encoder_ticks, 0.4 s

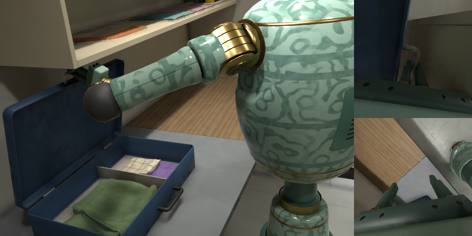R joints 82 70 -91 136 87 -88 5, 383 -264 322, 37 5 -93, -93 0 -37, 80. L joints 51 69 -72 106 -20 -97 53, 536 486 483, 75 51 42, -36 -23 91, 10. Torso joints 468. Base. Camera -588 751 748, 80 -46 -39, -53 -85 -9
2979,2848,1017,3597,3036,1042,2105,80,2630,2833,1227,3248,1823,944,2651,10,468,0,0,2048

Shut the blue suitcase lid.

2979,2849,1018,3598,3036,1042,2105,80,2570,2866,1243,3371,1871,858,2655,7,468,0,0,2048
